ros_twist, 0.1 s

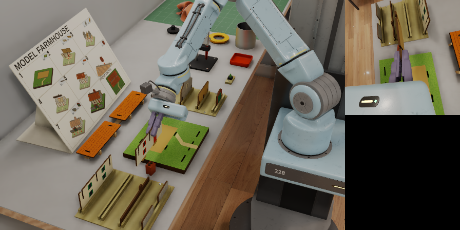R 370 -386 107, 82 -1 -58, -1 -100 1, 3. Base. Camera 1222 25 838, -75 -31 -58, -38 93 0

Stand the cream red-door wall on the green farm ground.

twist: {linear: {x: -0.222, y: 0.039, z: -0.013}, angular: {x: 0.00, y: 0.00, z: 0.00}}
gripper: {position: 0.000}
cmd_vel: {linear: {x: 0.000, y: 0.000}, angular: {z: 0.00}}
